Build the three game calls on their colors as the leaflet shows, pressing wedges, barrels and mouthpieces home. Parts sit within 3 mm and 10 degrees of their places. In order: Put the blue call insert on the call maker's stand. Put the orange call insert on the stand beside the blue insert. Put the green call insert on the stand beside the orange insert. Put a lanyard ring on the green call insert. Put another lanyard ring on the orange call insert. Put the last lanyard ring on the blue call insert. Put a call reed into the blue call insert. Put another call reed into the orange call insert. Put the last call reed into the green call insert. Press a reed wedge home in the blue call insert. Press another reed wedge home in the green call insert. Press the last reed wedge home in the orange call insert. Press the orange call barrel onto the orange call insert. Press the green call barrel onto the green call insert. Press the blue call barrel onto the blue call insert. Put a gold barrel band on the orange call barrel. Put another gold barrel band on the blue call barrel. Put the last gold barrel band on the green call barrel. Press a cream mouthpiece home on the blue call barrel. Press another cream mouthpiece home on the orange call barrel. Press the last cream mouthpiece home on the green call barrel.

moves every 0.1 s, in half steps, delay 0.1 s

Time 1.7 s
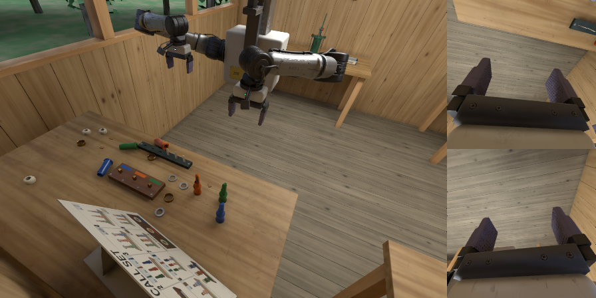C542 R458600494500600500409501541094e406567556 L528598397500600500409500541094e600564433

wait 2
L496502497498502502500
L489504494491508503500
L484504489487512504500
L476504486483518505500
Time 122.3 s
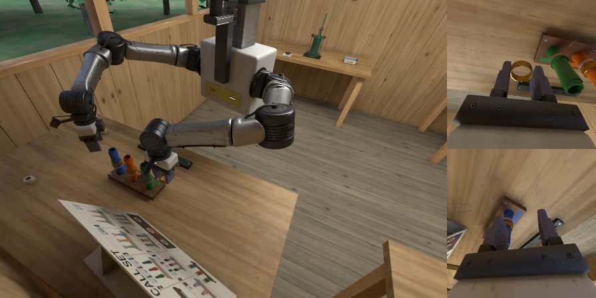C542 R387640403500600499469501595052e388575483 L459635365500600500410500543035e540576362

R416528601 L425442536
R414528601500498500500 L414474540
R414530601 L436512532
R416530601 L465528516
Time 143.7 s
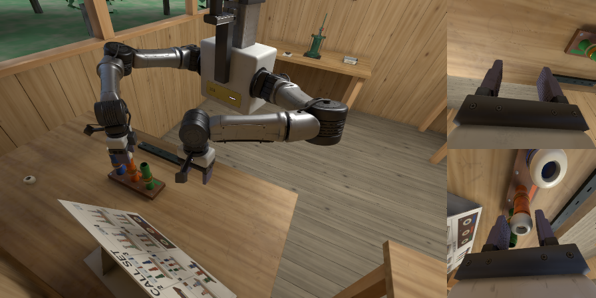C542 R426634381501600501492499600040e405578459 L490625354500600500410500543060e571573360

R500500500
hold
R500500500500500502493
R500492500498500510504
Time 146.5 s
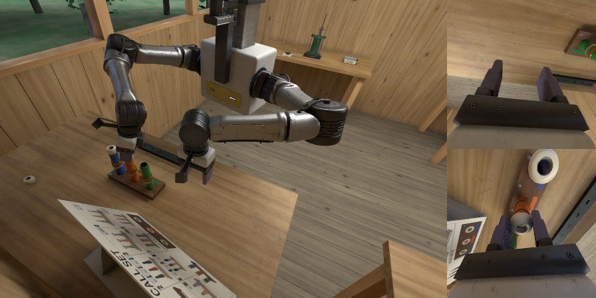C542 R426634381474597498491500600035e409571456 L490625354500600500410500543060e571573360

R500504500503500468500
R502504500502500464500
R504506501501500468510
R504506501501500480507
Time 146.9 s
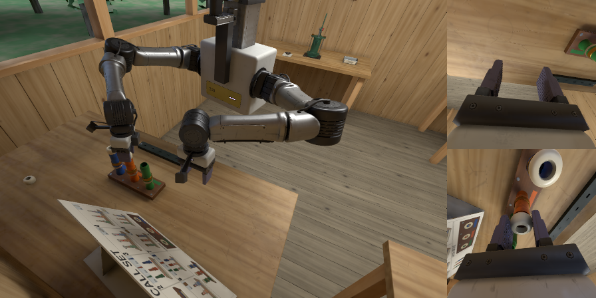C542 R426635381495600500491500600035e405577459 L490625354500600500410500544060e571573360

hold
hold
hold
hold
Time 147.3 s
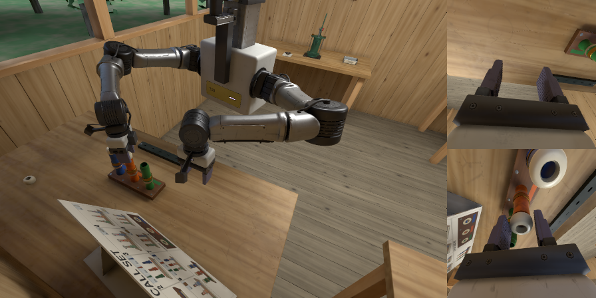C542 R426635381501600500491500600042e404578459 L490625354500600500410500543060e571573360

R500506500
R500538500
R502568500
R502566500
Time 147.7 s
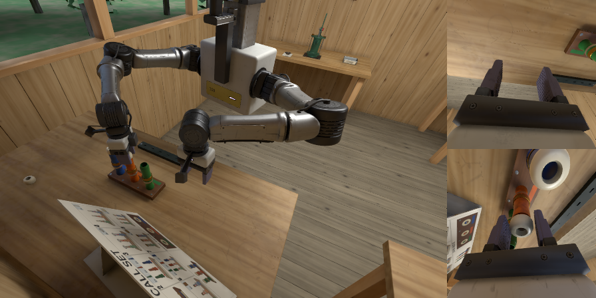C542 R426641381501600500491500600042e404582458 L490625354500600500410500543060e571573360

R502548502500500500487
R500534502
R501542504
R505542507
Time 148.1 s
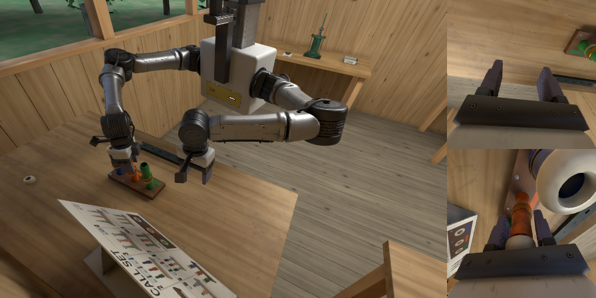C542 R426647380501600499491501600035e404585458 L490624354500600500410500543060e571573360

R503530507
R501510506
R499490504502500498493
R500486502502500498504
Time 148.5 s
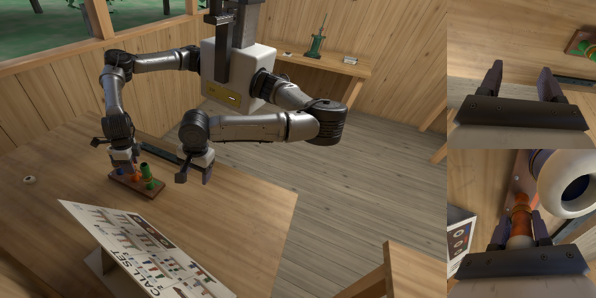C542 R426648381501600500491500600035e404585458 L490625354500600500410500543060e571573360

hold
hold
hold
hold
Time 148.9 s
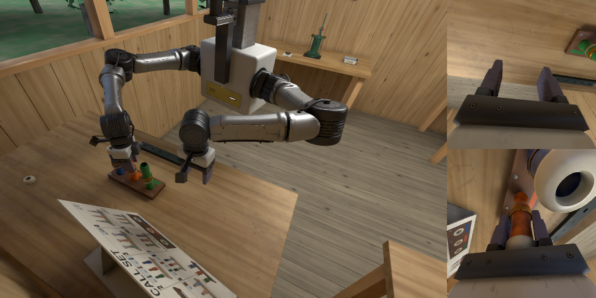C542 R426646381502600501491499600035e404585458 L490625354500600500410500543060e571573360

hold
R500498500
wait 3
R500508500
R500514500500500500512
R500512500
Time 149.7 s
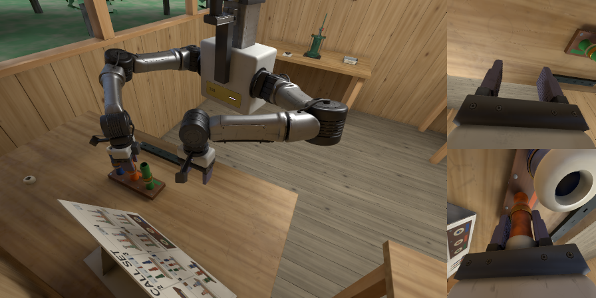C542 R426647381502600501491499600035e404585458 L490625354500600500410500543060e571573360

hold
hold
hold
hold
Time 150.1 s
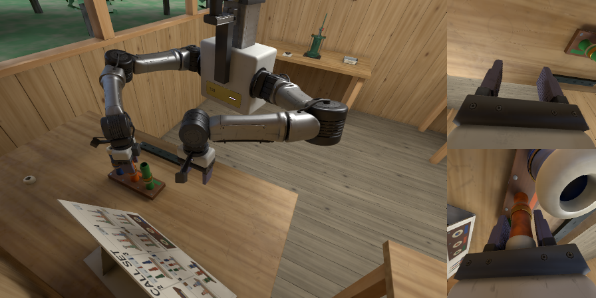C542 R426648381502600501491500600047e404585458 L490625354500600500410500543060e571573360

R500498500
R500480500
R500454500e501470506
R498430500e503456507
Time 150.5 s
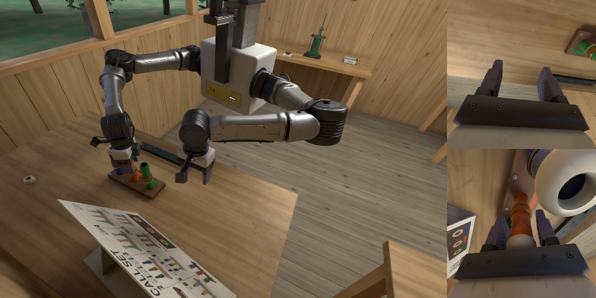C542 R426646381502600501491499600047e404585458 L490625354500600500410500543060e571573360

R499420504500500500540
R507430530500500500540
R518450562500500502540
R523470589500500502540
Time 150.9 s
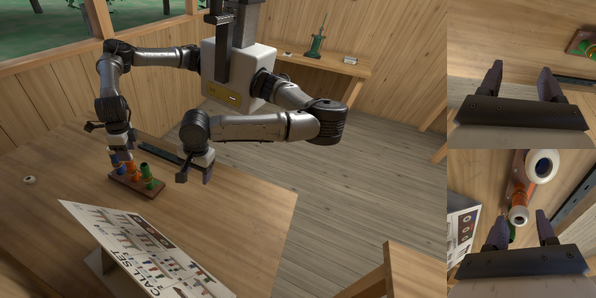C542 R427631384502600500491500600047e403575461 L490625354500600500410500543060e571573360

R527484604500500500540
R528490606500500500536e462472571
R527490600e471472564
R521492581
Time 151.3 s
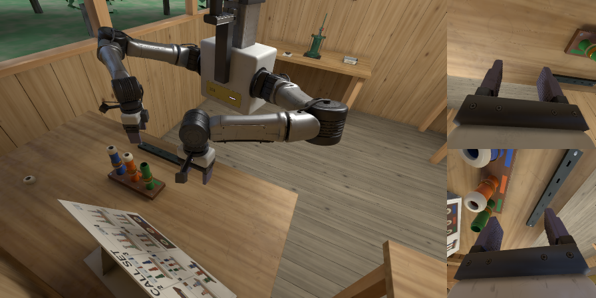C542 R432626404500600499491501600076e394568476 L490625354500600500410500543060e571573360

R515496555
R509500528502500500500
R503500509
hold
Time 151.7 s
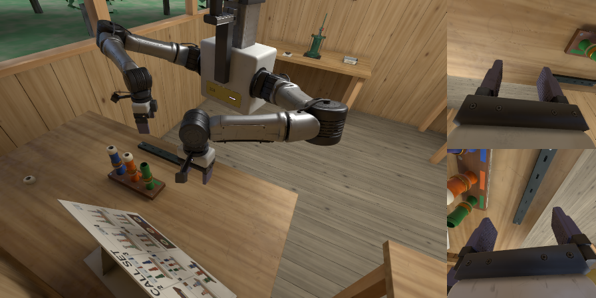C542 R436625417500600500491500600094e391566484 L490625354500600500410500543060e571573360

hold
hold
B500500505
B500500515
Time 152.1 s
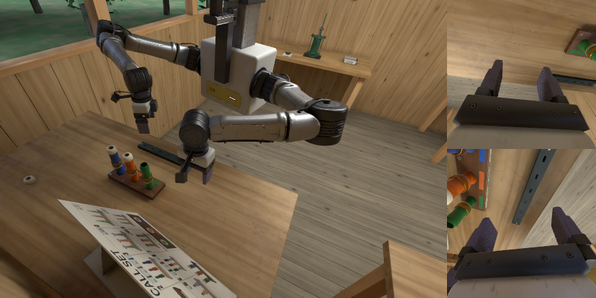C542 R436625417500600500491500600094e391566484 L490625354500600500410500543060e571573360

B500500527
B500500538
B500500547
B500500556
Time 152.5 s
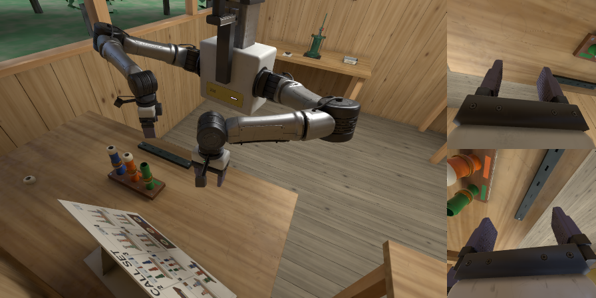C542 R443625409500600500482500598094e392566474 L503625352500600500406500535060e581573364

B500500563
B500500570
B500500574
B500500578
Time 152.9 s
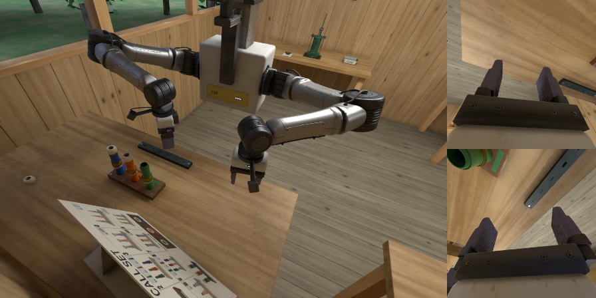C542 R464625394500600500461500592094e401566443 L535625351500600500401500513060e611573382

B500500579
B500500579
B500500577
B500500575
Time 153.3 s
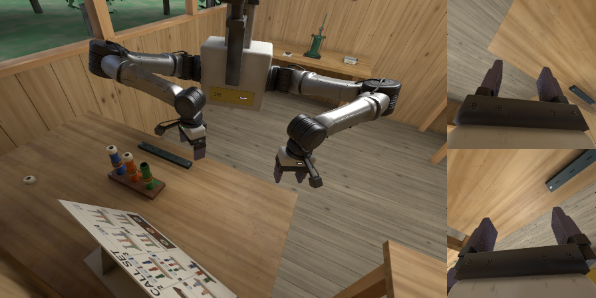C542 R490625383500600500440500580094e416566416 L569625358500600500401500490060e635573406

B500500570
B500500563
B500500555
B500500547
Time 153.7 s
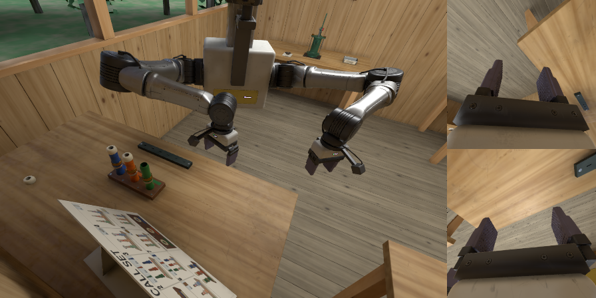C542 R510625379500600500427500569094e430566401 L592625368500600500404500472060e647573424

B500500538
B500500527
B500500516
hold
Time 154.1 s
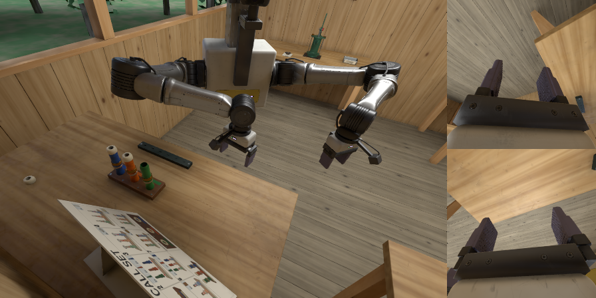C542 R522625378500600500421500561094e442566390 L605625376500600500407500463060e655573440

hold
hold
hold
hold
R472500499500502500460
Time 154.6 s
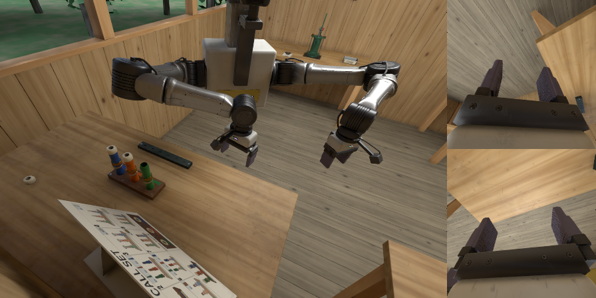C542 R522625378500600500420500560094e443566390 L605625376500600500407500462060e655573441

R439502500500504500460
R407502500500508500460
R389502499500510500462e395510543
R376504499500510500500e389514554
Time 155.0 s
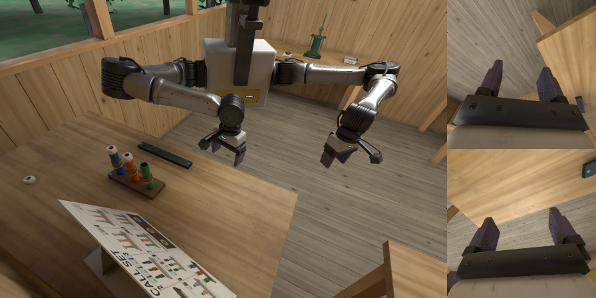C542 R511625378500600500422500563081e431567393 L605625376500600500407500462060e655573441

R370504500500510500500e390520564
R370504500502512500500
R372504500502512500500
R372504500500510502500
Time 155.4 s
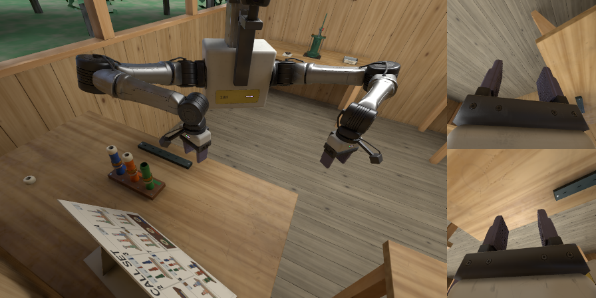C542 R483626378501600500427500569052e407572407 L605625377500600500407500462060e655573441

R370504498500510502500e416538585
R370502498500510502500e426534589
R370502498500510500500
R370504498502510500500
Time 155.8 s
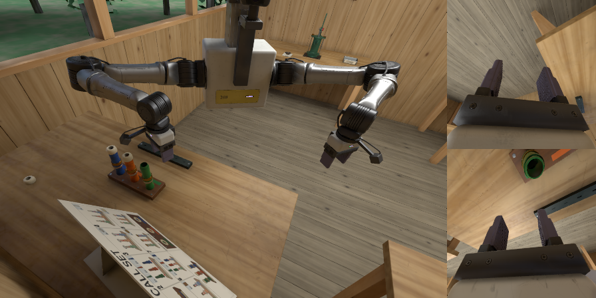C542 R452627378500600500434501575052e385582430 L605625376500600500407500462060e655573441

R370504498502512502500
R370502498500512502500
R370502498500510502500
R370502498500510502500
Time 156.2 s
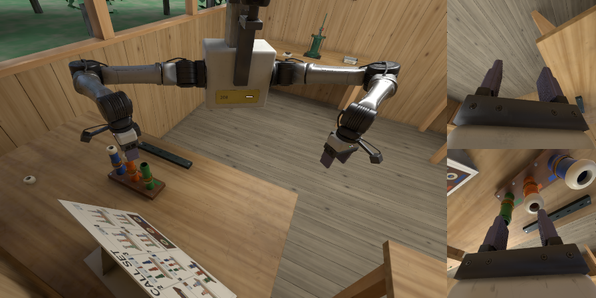C542 R424627378501600500440500580052e377592446 L605625376500600500407500462060e655573441

R370502498500510500500
R368504498500510500500
R368504498500512502500
R369502496500512502500
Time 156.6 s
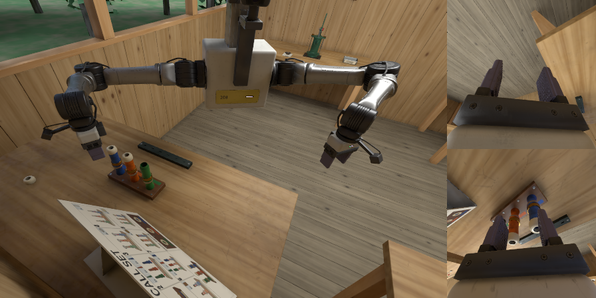C542 R396628378501600500446500584052e375597456 L605625377500600500407500462060e655573441

R371502496500510502500
R371502496500510502500
R369500496500510502500
R369502496500510502500
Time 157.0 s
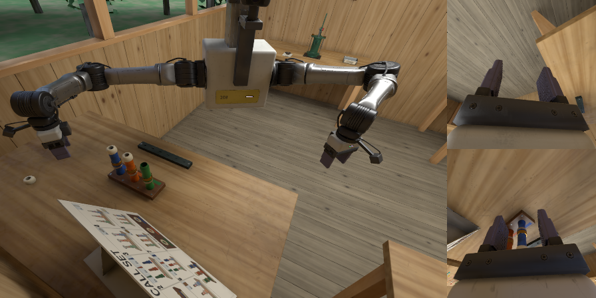C542 R372629378501600500452500588052e374598458 L605625377500600500407500462060e655573441

R371502496500512502500
R375504497500512502500
R379510496500510502500
R393540494500508502500e522474433 Le500502500
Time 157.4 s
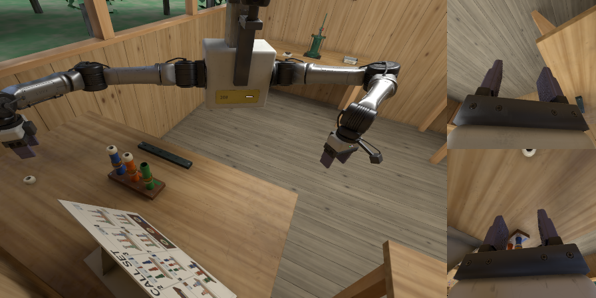C542 R341630378501600500461500592052e376594449 L605625377500600500407500462060e655573441

R416574494500508502500
R444600496498508502500
R476612498498506502500
R494596497500504502500
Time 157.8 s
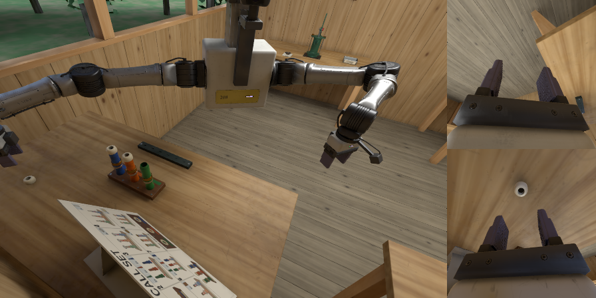C542 R326647378501600500466500594052e381595437 L605625376500600500407500462060e655573441

R499570496
R501536494
hold
hold
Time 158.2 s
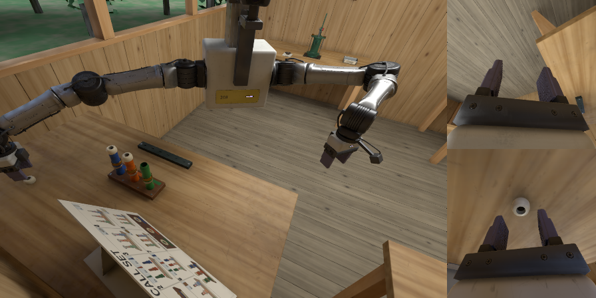C542 R326660377501600501467500594052e382599434 L605625376500600500407500462060e655573441

hold
hold
hold
R498528500
R496554497498500502500
